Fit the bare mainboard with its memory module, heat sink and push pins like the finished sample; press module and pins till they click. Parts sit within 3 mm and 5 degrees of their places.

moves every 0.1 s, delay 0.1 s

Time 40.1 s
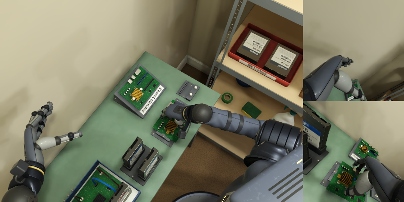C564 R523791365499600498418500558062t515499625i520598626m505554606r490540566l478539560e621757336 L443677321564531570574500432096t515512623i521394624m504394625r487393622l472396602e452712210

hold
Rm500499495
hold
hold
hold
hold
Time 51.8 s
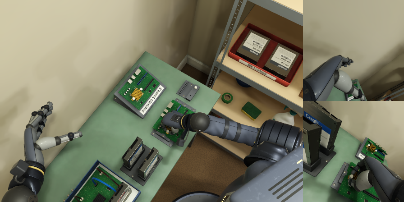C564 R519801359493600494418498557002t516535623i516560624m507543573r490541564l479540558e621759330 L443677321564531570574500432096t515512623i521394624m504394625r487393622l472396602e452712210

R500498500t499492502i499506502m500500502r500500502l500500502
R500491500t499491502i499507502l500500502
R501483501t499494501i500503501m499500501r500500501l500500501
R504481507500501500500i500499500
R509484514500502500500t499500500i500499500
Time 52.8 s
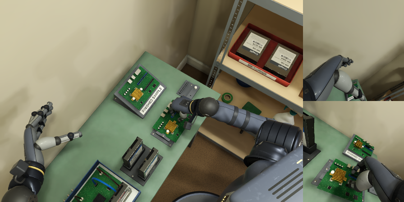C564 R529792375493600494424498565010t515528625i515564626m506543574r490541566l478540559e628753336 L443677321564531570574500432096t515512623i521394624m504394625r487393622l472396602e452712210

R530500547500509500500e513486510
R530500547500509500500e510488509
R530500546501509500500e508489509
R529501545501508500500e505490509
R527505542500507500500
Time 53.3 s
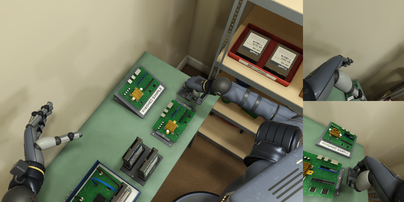C564 R547793402491600496436498577010t515529625i515564626m506543574r490541566l478540559e635744343 L443677321564531570574500432096t515512623i521394624m504394625r487393622l472396602e452712210

R519512531500506500500
R511519518
R505517507501502499500
R501509501
R500503499
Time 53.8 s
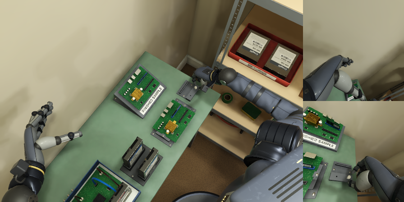C564 R555799414491600496442498581010t515529625i515564626m506543574r490541566l478540559e634744344 L443678321564531570574500432096t515512623i521394624m504394625r487393622l472396602e452712210

hold
hold
hold
hold
R498505501
R497509502500499501500
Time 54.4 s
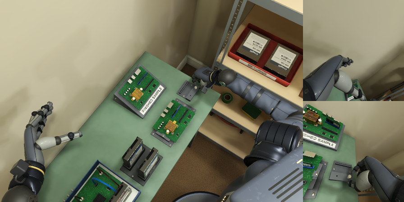C564 R555800414492600497442498582010t515529625i515564626m506543574r490541566l478540559e634745344 L443677321564531570574500432096t515512623i521394624m504394625r487393622l472396602e452712210

R498510501
R500508500
R501506500
R501503500
R500501500
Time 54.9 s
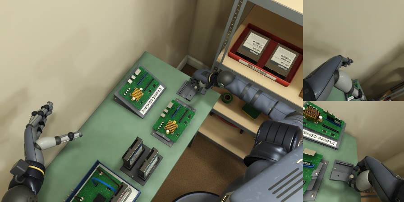C564 R554804415491600497442497581010t515529625i515564626m506543574r490541566l478540559e632746344 L443677321564531570574500432096t515512623i521394624m504394625r487393622l472396602e452712210

hold
Rt500507500i500494500
hold
Ri501494500
Rt500506500i501493500
Rt500504499i500496499
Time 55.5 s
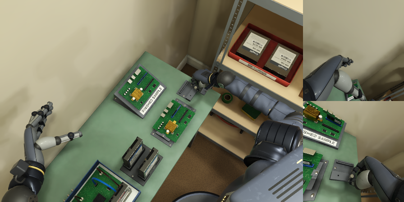C564 R554805415491600497442497581002t515534625i516559626m506543574r490541566l478540559e632746344 L443677321564531570574500432096t515512623i521394624m504394625r487393622l472396602e452712210

Rt501509497i501491497m500500499r500500499l500500499
Rt501514494i502487494m501500497r500500497l500500497
Rt502516494i503486494l501500497
Rt502516494i503485494m500500497r500500497
Rt502516495m500500497r499500497l501501498
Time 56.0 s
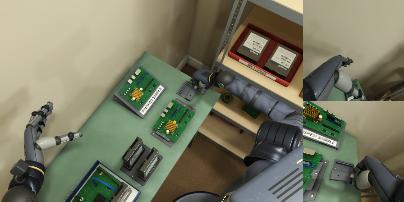C564 R554805415491600497442497581000t515536624i516557625m507543572r491541563l479540557e632746344 L443678321564531570574500432096t515512623i521394624m504394625r487393622l472396602e452712210

Rm500500497l500500498
Rm500500497r500500497l500500498
Rt503515495m500500497r500501497l500500498
R500497500
R500491500t504515495m500500497r500501498l500501498
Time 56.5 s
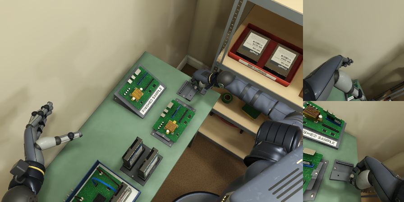C564 R554805415491600497442497581000t514536624i517557625m506543567r490541559l479540554e632746344 L443677321564531570574500432096t515512623i521394624m504394625r487393622l472396602e452712210

R500482500
R500474500m500501497r500501498l500501498
R497471494500499500500
R491473485500497500500
R484481474500494500500
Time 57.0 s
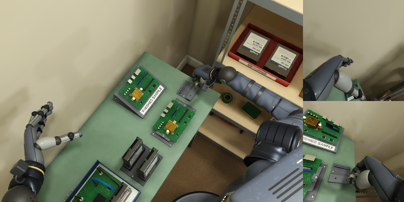C564 R553794414491600497441497581000t515536624i517557625m506544563r490542556l478541551e635743345 L443677321564531570574500432096t515512623i521394624m504394625r487393622l472396602e452712210

R477491462500491499500
R473498455499490499500
R471499453499490500500
R471500453500489501500
R472500453500489501500
